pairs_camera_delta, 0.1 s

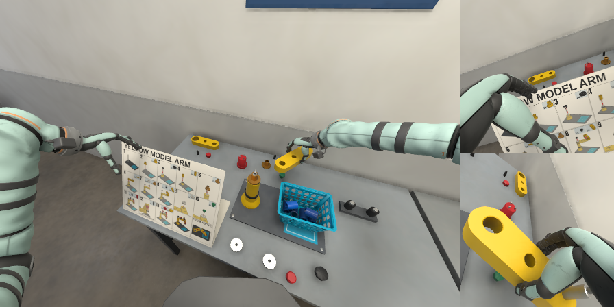R 268 12 631, 1 71 70, -53 -59 61, 48, tips 12 9 104, 20 70 105, 5 70 105. L -297 13 447, 42 68 60, -12 70 -71, 81, tips 13 10 103, 18 -89 104, 3 -90 105. Base. Head 2 40. Camera 631, 0 -72 -70

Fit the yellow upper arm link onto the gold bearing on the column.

R: position x=+18 y=+12 z=-36 rotation rx=-0.5 ry=+6.4 rz=+7.0 grip=-15 thumb thumb_x=+1 thumb_y=+23 thumb_z=-4 index index_x=-1 index_y=-11 index_z=-1 middle middle_x=+0 middle_y=-11 middle_z=-2 | L: position x=+0 y=+0 z=+0 index index_x=+0 index_y=+0 index_z=+0 | base forward=+0 left=+0 turn_left=+0.0
